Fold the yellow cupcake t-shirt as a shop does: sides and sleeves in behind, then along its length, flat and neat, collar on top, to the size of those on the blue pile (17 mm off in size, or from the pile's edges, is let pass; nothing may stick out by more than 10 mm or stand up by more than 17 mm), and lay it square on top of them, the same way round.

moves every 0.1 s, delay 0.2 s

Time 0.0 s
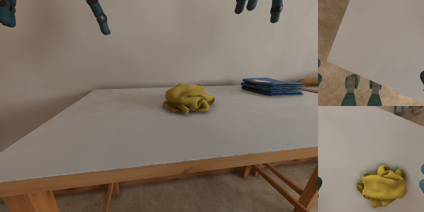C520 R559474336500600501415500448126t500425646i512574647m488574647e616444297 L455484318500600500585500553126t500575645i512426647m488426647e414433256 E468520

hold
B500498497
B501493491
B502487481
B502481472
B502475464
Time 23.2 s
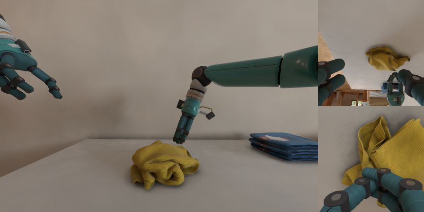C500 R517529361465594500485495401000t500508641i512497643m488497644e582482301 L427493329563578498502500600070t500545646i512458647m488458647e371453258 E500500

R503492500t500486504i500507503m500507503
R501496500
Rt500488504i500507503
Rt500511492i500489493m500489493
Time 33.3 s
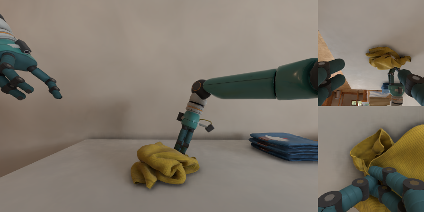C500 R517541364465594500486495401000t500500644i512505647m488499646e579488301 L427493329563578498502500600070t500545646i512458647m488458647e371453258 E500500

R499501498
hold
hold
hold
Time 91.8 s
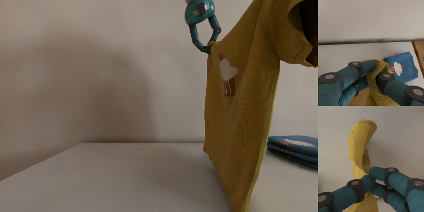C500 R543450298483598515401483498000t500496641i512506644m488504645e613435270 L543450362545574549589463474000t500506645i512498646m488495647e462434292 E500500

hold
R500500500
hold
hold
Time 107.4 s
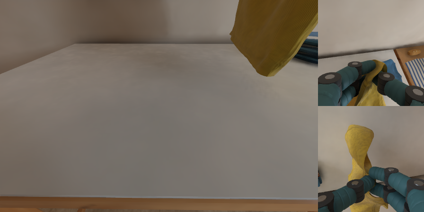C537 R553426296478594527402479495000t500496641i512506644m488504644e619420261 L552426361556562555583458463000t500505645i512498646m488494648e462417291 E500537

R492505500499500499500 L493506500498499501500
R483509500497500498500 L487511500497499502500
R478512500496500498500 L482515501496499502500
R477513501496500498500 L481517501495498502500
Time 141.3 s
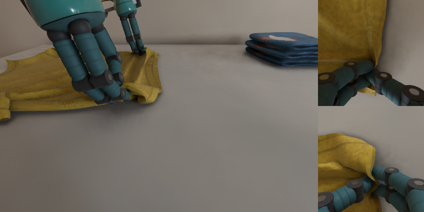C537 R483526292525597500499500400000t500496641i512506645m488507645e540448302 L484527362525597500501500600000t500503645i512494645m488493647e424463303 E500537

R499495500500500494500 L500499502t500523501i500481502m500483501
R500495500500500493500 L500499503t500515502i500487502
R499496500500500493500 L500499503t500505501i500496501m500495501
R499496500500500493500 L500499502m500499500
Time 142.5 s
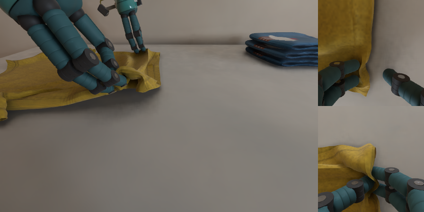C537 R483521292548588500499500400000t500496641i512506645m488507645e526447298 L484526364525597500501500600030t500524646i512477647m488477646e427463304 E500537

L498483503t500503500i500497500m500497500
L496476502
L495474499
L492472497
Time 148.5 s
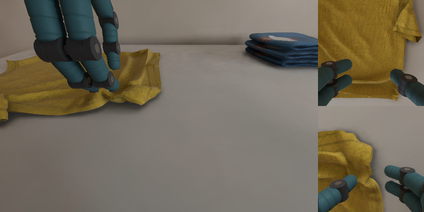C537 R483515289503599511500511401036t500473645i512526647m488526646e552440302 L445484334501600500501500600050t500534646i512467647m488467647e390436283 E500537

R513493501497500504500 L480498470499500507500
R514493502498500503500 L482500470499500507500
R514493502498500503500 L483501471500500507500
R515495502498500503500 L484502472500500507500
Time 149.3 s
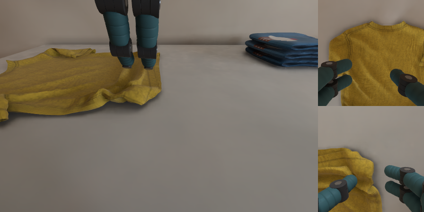C537 R495509290494600503500503400036t500473645i512526647m488526646e572440301 L428483308480598501501499600050t500534646i512467647m488467647e377434267 E500537

R510498502498500502500 L492504482499499505500
R506498501 L495502489
hold
L500500500
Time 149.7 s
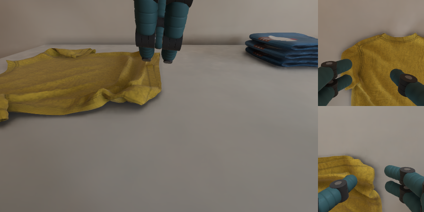C537 R500508291490600501500501400036t500473645i512526647m488526646e580440300 L423485298472596501501499600050t500534646i512467647m488467647e375434263 E500537

hold
L501500501t500495500i500505500m500504500
R499501501 L504500505501497499500m500505500e503497503
R499502501500499500500e498497500 L508500511501493498500t500495500i500506500m500505500e506496508
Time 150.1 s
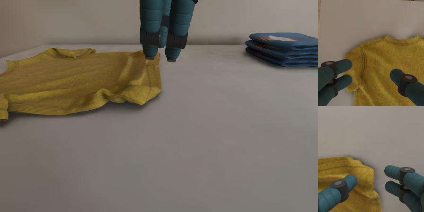C537 R500507291490599500500500400036t500473645i512526647m488526646e580440300 L423485297471596500500500600050t500534646i512467647m488467647e374434262 E500537

R499503500500498499500 L510501514501491497500t500499500i500501500m500501500
R499502500 L511501515502490497500t500493498i500505498m500504499
R498502501500498500500 L512501516502489497500t500498500i500502500m500502500
R498503501500498500500 L514501517502489497500t500495499i500504499m500504499
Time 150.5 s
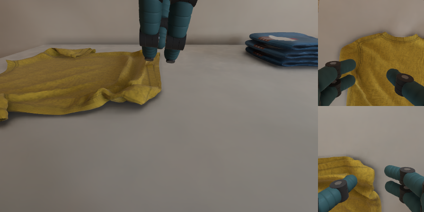C537 R500508291491600500501500400036t500473645i512526647m488526646e579440300 L426485301474596499492499600040t500529646i512472647m488472647e377433265 E500537

R498503500500498499500 L515502518502488496500t500501501i500500501m500501501
R498503500500497499500 L515503519502487496500i500499500
R498503500 L516504520502486496500
R498503501500498499500 L517504521503486496500t500501500
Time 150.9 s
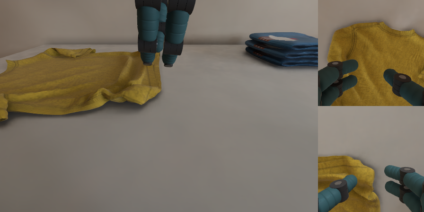C537 R499509291491600500504500400036t500473645i512526647m488526646e578440300 L432485309479598497474497597033t500525645i512475646m488475646e381433271 E500537

R498503501501497499500 L518504521503485496500
R498504500501497499500 L519505521503485495500
R498504500500497499500 L519505521502484495500
R498504500500497499500 L520506521502484495500
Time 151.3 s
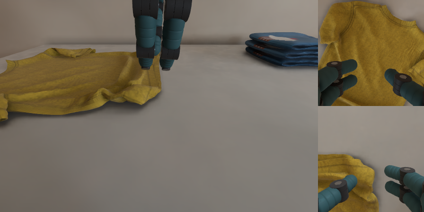C537 R498511291493600500508501400036t500473645i512526647m488526646e576441301 L439487318485599497454496588036t500527646i512474646m488474647e386434278 E500537

R498504500500497500500 L521507521503484495500
R498504501500497500500 L522507521503483495500
R498504501500497499500 L522507521503483495500e516502513
R497504500500497499500 L523507521503483496500e517502513
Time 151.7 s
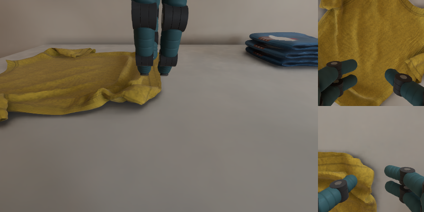C537 R497512291494600500513501401036t500473645i512526647m488526646e575442301 L448490327494600497433498575036t500527646i512474646m488474647e392436285 E500537

R497504500500497499500 L524508521503482497500e519501513
R498504500500497499500 L524509521503482499500e522504515
R498504500500497499500 L524511520502482500500e524505515
R497503501500497499500 L524512519502483499500
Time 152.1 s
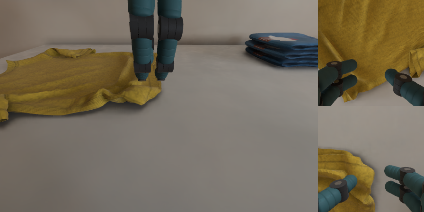C537 R496514291495600500517501401036t500473645i512526647m488526646e572443302 L459493336500600500416500554036t500527646i512474646m488474647e400437291 E500537

R497504501500497499500 L524513519502483499500
R498504500501497499500 L524514518502483500500
R498504500501497499500 L524515517502483500500
R498503500500497500500 L524515517502484500500
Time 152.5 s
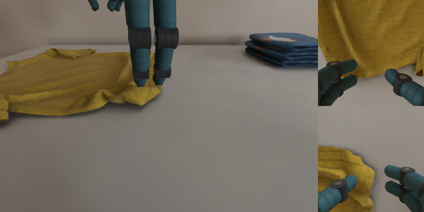C537 R495516292497600499522500402036t500473645i512526647m488526646e570444303 L469499345500600503405499530036t500527646i512474646m488474647e411440297 E500537

R498503500500497500500 L523515516502484500500
R498504501500497499500 L522516515502485499500
R498504501500497499500 L521516514502486499500
R498503500 L521516513502486500500
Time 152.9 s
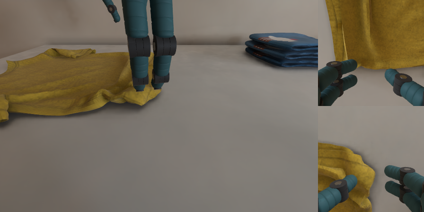C537 R494518292498600500526501403036t500473645i512526647m488526646e569445303 L479505353499600505400498505036t500527646i512474646m488474647e424444302 E500537

R498502500500498500500 L520515512501487500500
R498503500500498499500 L519515511501488500500
R498503500500498499500 L518514511502488500500
R498502500500498500500 L517513510502489500500
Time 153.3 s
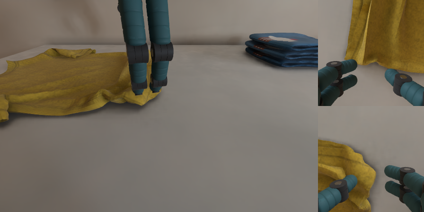C537 R493519292499600500530500404036t500473645i512526647m488526646e567446303 L489512358498600506401499484036t500527646i512474646m488474647e435448304 E500537

R499502500500498500500 L515512509501491499500
R499502500 L513511507501492499500
L508506504501495500500
hold
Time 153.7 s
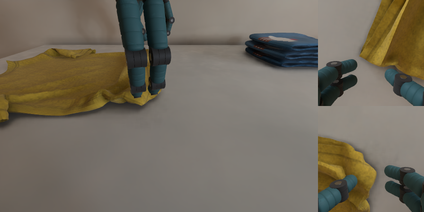C537 R493520292500600500533500406036t500473645i512526647m488526646e566447304 L497519363497600507406500466036t500527646i512474646m488474647e449454305 E500537

L500500500
hold
hold
R500502501 L500503499
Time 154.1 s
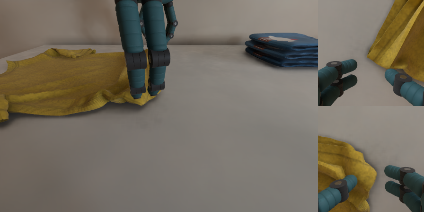C537 R493520292500600500533500406036t500473645i512526647m488526646e566447304 L498520364497600508407500464036t500527646i512474646m488474647e450454305 E500537

R500504500 L500505498499500499500
R500506500 L500507498
R500507500 L500508497499500499500
R500508500 L500509496498500500500
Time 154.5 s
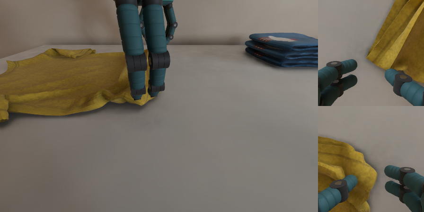C537 R493521292500600500533500406036t500473645i512526647m488526646e566448304 L498521364497600507407500464036t500527646i512474646m488474647e449455305 E500537

R500508500 L499509496498500500500
R500508500 L500509496498500499500
R500507500 L499508497
R500506500 L499507497499500499500
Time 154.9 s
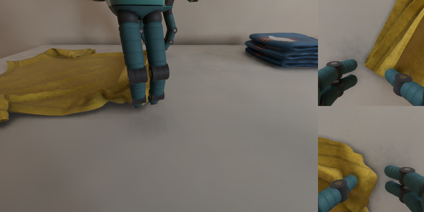C537 R493525292500600500533500406036t500473645i512526647m488526646e565450304 L498525362498600505407500464036t500527646i512474646m488474647e448457305 E500537

R500505500 L500506498
L500503499499500500500
hold
hold
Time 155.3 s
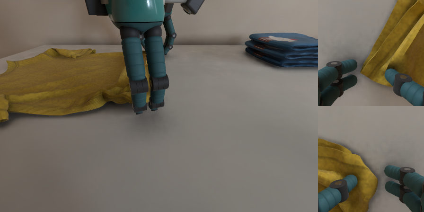C537 R493527292500600500533500406036t500473645i512526647m488526646e565452304 L498528361499600503407501463036t500527646i512474646m488474647e448458305 E500537

hold
R500501500 L500501500
R500502501 L500503500
R500503500 L500503500
R500503500 L500503500
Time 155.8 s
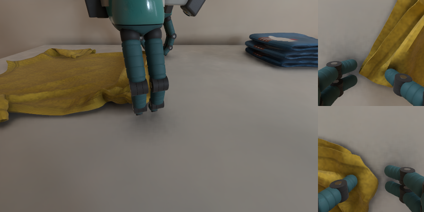C537 R493528292500600500533500406036t500473645i512526647m488526646e565452304 L498528361499600503407500463036t500527646i512474646m488474647e448459305 E500537

R500503500 L500503500
R500503500 L500503500
R500503500500499499500t500499501 L500504500
hold
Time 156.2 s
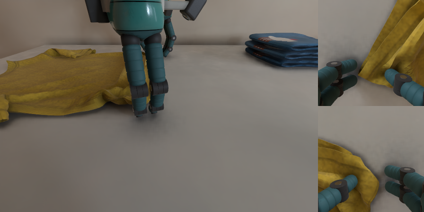C537 R492529292500600500533500406035t500474645i512526647m488526646e565452304 L498529361499600503407500463036t500527645i512474646m488474647e448459305 E500537

hold
hold
L501503500
Rt500498501
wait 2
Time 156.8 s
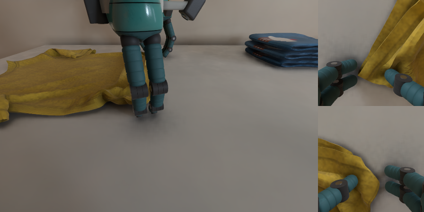C537 R492529292500600501534501406035t500474645i512526647m488526646e564452304 L498530361499600503407500463036t500527645i512474646m488474647e449460305 E500537

Rt500501500i500499500m500499500 L500503500t500499500i500501500m500503499
R500502501499500500500t500508498i500494499m500494499 L499503500t500492498i500506499m500508498
Rt500504500i500495500m500496500 L498503499t500496500i500505500m500505499
R500502502t500504500i500496500m500496500 L498502499t500496500m500503500
Rt500502501i500496500m500496500 L498502499t500498501i500504501m500503501
R500502502t500503501i500496500m500496500 L498502499t500498501i500504500
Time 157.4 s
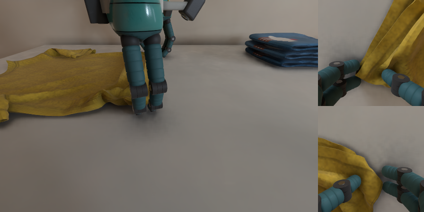C537 R492529293500600501534501406027t500478644i512521646m488522646e564452304 L497530360499600503407500463027t500522644i512478646m488480646e448459305 E500537

Rt500503501i500496500m500496500 L497503499t500497501i500505500m500504500
R500503502t500503501i500496501m500496501 Lt500497501i500505500m500505500
R500503502t500504500i500496500m500496500 L497503499t500497501i500505500m500505500
R500503501t500504500i500495500m500496500 Lt500496500i500505500m500505500
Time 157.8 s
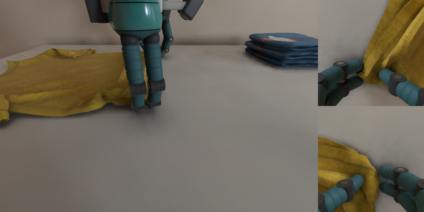C537 R492529294500600501534501406019t500482645i512517646m488518646e564452304 L496530360499600503407500463019t500519645i512482646m488483647e446459305 E500537

R500503501t500504501i500494500m500495500 L498504499t500496500i500505500m500505500
R500503501m500495500 L498503499t500496500i500505500m500505500
R500503501t500504500i500495500m500495500 L498503499i500505500m500505500
Rt500505500i500494500m500495500 L499503500t500497501i500505500m500505500
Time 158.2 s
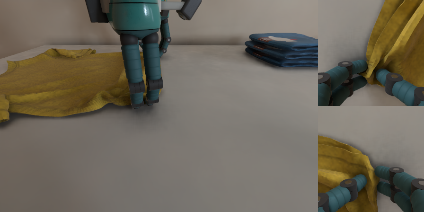C537 R492529295500600501533501406010t500486645i512512647m488514647e564453304 L495530360499600503407500463010t500514645i512488647m488488647e445459305 E500537

Rt500505500i500494500m500495500 Lt500497501i500505500m500505500
R501502499t500499500i500494499m500494499 Lt500497501i500505500m500505500
Rt500499500i500493499m500493499 Lt500496500i500505500m500506500
R501503500i500493499 Lt500501500i500506500m500506500
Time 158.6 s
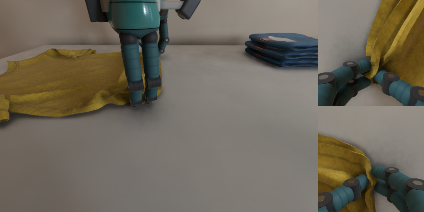C537 R491528295500600501534501406002t500489646i512507648m488510647e564453304 L495529360499600503407500463001t500511645i512493647m488494647e444459305 E500537

Rm500494500 Lt500497499i500503499m500503499
Rm500494499 Lt500485493i500512494m500511494
Rt500503499m500497498 Lt500474486i500520489m500519489
Rt500515494i500487494m500488494 Lt500469480i500524485m500524485
Rt500526486i500479488m500480489 Lt500470481
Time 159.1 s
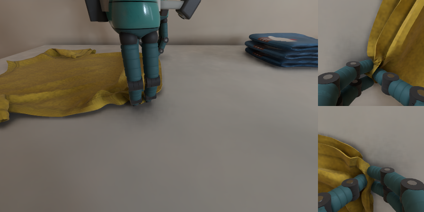C537 R492528295500600500534500406000t500487646i512503648m488506648e564453304 L495529360499600503407500463000t500510645i512496647m488497647e444459305 E500537

Rt500531481i500475484m500475485
Lm500523486
Ri500476485m500476486
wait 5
R501500499 L500500500
R501497499 L500497500
R502494498 L501494501
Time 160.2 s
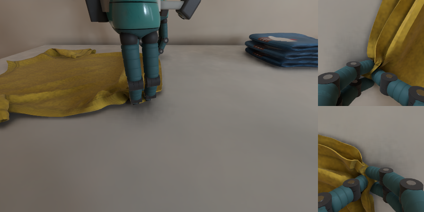C537 R492528295500600500534500406000t500490645i512500646m488504646e564452304 L495529360499600503407500463000t500509645i512496646m488498646e444459305 E500537

R503492498t500528483i500477486 L502492501
R503492498 L502492500
R503493498 L503492500
R504495498 L503494501
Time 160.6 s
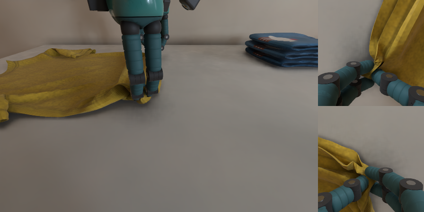C537 R493526294500600500534500406000t500490644i512500646m488504646e565451304 L495527360499600503407500463000t500509645i512496646m488498646e445458305 E500537

R505497498 L504496501
R507499498 L505497501
R508499498 L506498501
R508500497 L507500501
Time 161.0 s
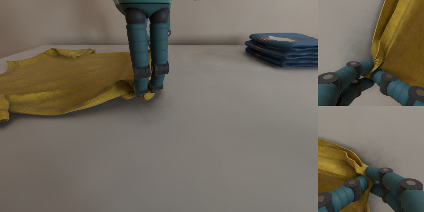C537 R495524293500600500534500406000t500490644i512500646m488504646e567450304 L497524360499600503407500463000t500509645i512496646m488498646e446456305 E500537

R508500497 L508500501
R508500498 L508500501
R508500498 L508500501
R508500499 L507500501
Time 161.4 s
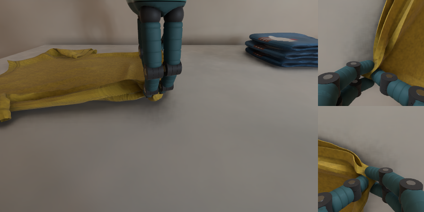C537 R498523292500600500534500406000t500490644i512500646m488504646e570449303 L500524360499600503407500463000t500508645i512496646m488498646e450457305 E500537

R507500499 L506500501
R504500499 L504500501
hold
hold
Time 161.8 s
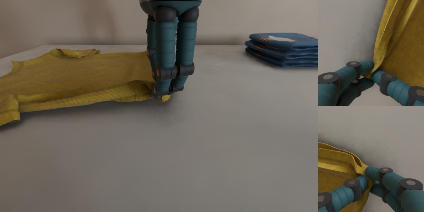C537 R501523291500600500534500406000t500490644i512500646m488504646e574449303 L503524361499600503407500463000t500508645i512496646m488498646e453457304 E500537

hold
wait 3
R501501500 L500502500
R501503500 L501504500
R502505500 L502505500
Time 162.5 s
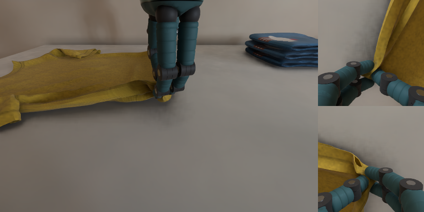C537 R501523291500600500534500406000t500490644i512500646m488504646e574449303 L503524361499600503407500463000t500509645i512496646m488498646e454457304 E500537

R502505500 L503505500
R503505500 L503506501
R503506499 L502506501
R502505499 L502505500
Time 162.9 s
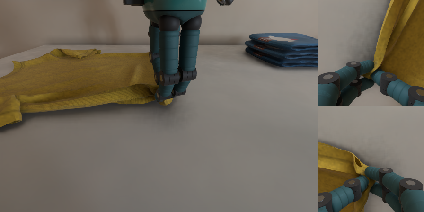C537 R502525291500600500534500406000t500490644i512500646m488504646e574450303 L504526361499600503407500463000t500509645i512496646m488498646e455458304 E500537

R501503500 L502504500
R501502500
hold
hold
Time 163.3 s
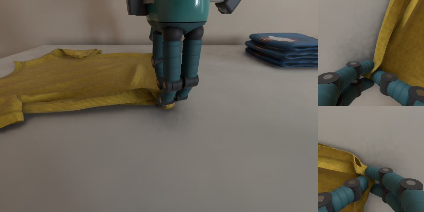C537 R503527291500600500534500406000t500490644i512500646m488504646e575451303 L505528361499600503407500463000t500509645i512496646m488498646e457460304 E500537

hold
L501500500t500473483i500521487m500521487
L502500501t500486492i500509494m500508494
L502500501t500505499i500490499m500489499
L502499501t500515501i500481500m500480500
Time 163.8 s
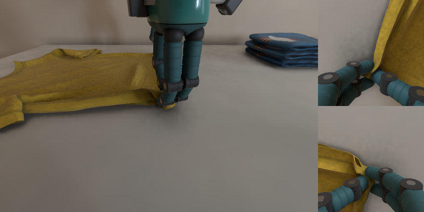C537 R503527291500600500534500406000t500490644i512500646m488504646e575452303 L505528361499600503407500463000t500509645i512496646m488498646e457460304 E500537

L503499501t500518502i500480501m500478501
L503500501m500485501
L503500501t500505501i500495501m500494501
L503499501
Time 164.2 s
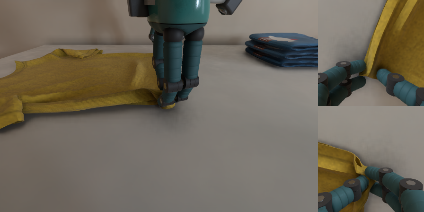C537 R503527291500600500534500406000t500490644i512500646m488504646e575452303 L506528362499600503407500463021t500520645i512482646m488482646e459460303 E500537

L503499501i500501500m500501500
L503500501
hold
L502500501
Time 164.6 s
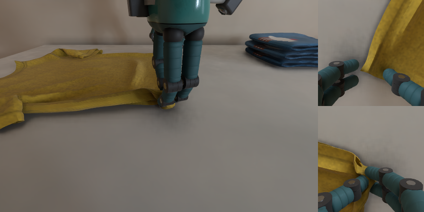C537 R503527291500600500534500406000t500490644i512500646m488504646e575452303 L507528362499600503407500463031t500525646i512476647m488476647e462461303 E500537

hold
hold
hold
L505491502t500508500i500492500m500492500
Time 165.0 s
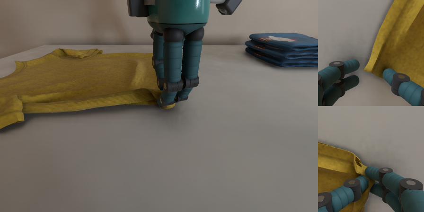C537 R503527291500600500534500406000t500490644i512500646m488504646e575452303 L508528362499600503407500463031t500525646i512477647m488477647e463461302 E500537

L510483503t500504500i500496500m500496500
L509479501501503500500t500511500i500489500m500489500
L503480500501507500500t500516500i500484500m500484500
L496481498501509501500t500523500i500477500m500476500
